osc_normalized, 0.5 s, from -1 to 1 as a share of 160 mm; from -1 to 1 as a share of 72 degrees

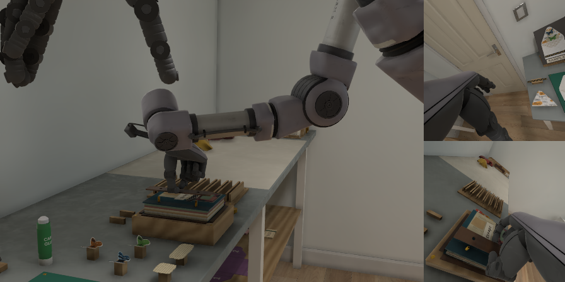R 370 -406 99, 0 0 -100, -63 -78 0, 11, tips 15 27 109, 22 61 110, 5 45 63, -12 42 56, -28 41 51. L 527 210 393, 0 -1 -100, -100 0 0, 96, tips 15 12 123, 26 -105 124, 5 -106 125, -16 -106 122, -40 -102 103. Base. Camera 515 620 407, -20 -96 -18, -98 20 1

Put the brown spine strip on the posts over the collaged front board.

[0.001, 0.015, -0.011, 0.000, 0.001, -0.003, 1.00, 0.000, 0.000, 0.000, 0.000, 0.000, 0.000, 0.000, 0.000, 0.000, 0.000, 0.000, 0.000, 0.000, 0.000, 0.000, 0.000, 0.000, 0.000, 0.000, 0.000, 0.000, -1.00, 0.000, 0.000, 0.000, 0.000, 0.000, 0.000, 0.000, 0.000, 0.000, 0.000, 0.000, 0.000, 0.000, 0.000, 0.000, 0.000, 0.000, 0.000]
